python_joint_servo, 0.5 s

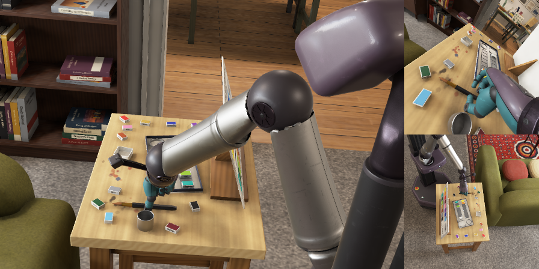R joints -33 28 -12 107 -51 26 98, 555 135 18, 5 9 -99, 87 -50 0, 9, tips 18 30 107, 18 64 108, 7 43 75, -9 40 66, -21 39 59. Torso joints 545. Base. Camera -326 554 818, 72 -45 -52, -48 -87 9
arm.servo_j([-0.569, 0.491, -0.210, 1.873, -0.885, 0.459, 1.710])
arm.gripper.move(0.009)
arm.move_thumb(0.018, 0.030, 0.107)
arm.move_index(0.018, 0.064, 0.108)
arm.move_middle(0.007, 0.043, 0.075)
arm.move_ring(-0.009, 0.040, 0.066)
arm.move_little(-0.021, 0.039, 0.059)
torso.move(0.545)
base.move(0.000, 0.000, 0.000)

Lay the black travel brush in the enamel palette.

arm.servo_j([-0.602, 0.541, -0.251, 1.883, -0.926, 0.416, 1.785])
arm.gripper.move(0.003)
arm.move_thumb(0.017, 0.033, 0.106)
arm.move_index(0.018, 0.057, 0.108)
